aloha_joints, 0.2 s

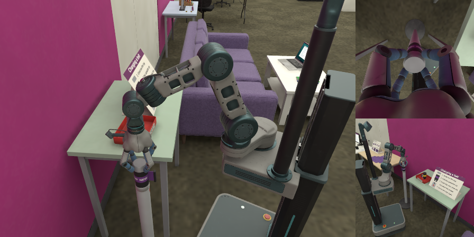R joints -68 31 17 107 -1 56 146, 414 381 150, 0 1 -100, -32 -95 -1, 54, tips 0 -37 157, 36 0 157, 0 36 157, -37 0 157. Torso joints 587. Base. Camera -46 927 833, 39 -73 -56, -88 -48 0
[-1.191, 0.542, 0.293, 1.860, -0.012, 0.985, 2.552, 0.34, 0.000, -0.037, 0.157, 0.036, 0.000, 0.157, 0.000, 0.036, 0.157, -0.037, 0.000, 0.157, 0.587, 0.000, 0.000, 0.000]

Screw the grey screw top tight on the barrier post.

[-1.191, 0.540, 0.294, 1.858, -0.014, 0.985, 2.556, 0.43, 0.000, -0.045, 0.157, 0.045, 0.000, 0.157, 0.000, 0.045, 0.157, -0.045, 0.000, 0.157, 0.587, 0.000, 0.000, 0.000]
